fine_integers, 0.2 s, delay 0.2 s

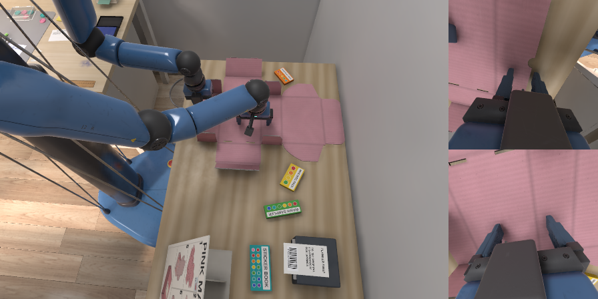R 501 87 757, 2 21 -98, 100 -9 0, 93. L 320 160 758, 11 -1 -99, -99 9 -11, 40. Base. Camera 430 -446 1591, -4 45 -89, 100 -1 -5
50094,8749,75718,-22063,-20211,-2338,9330,32001,15964,75800,-20681,22671,-1243,4010,0,0,0

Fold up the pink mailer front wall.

49575,8735,73896,-22111,-20153,-2350,9355,33857,15893,76024,-20702,22690,-1233,4010,15,12,3
